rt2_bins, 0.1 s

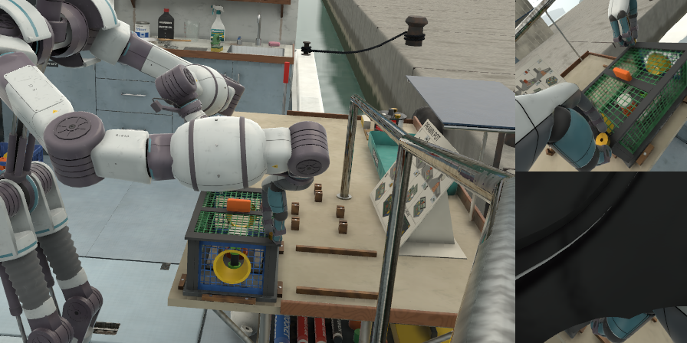R 753 -312 1051, 1 0 -100, -45 89 0, 23, tips 21 37 153, 30 81 155, 6 79 154. L 515 -53 1052, -2 -1 -100, -99 14 1, 23, tips 21 -36 153, 29 -80 154, 6 -79 154. Base. Camera 1020 -1632 1659, -22 92 -33, 97 25 6

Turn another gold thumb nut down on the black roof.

0 128 128 128 128 128 93 216 128 128 128 128 128 128 128 128 128 128 128 128 128 129 93 215 128 129 128 128 128 128 128 128 128 128 128 128
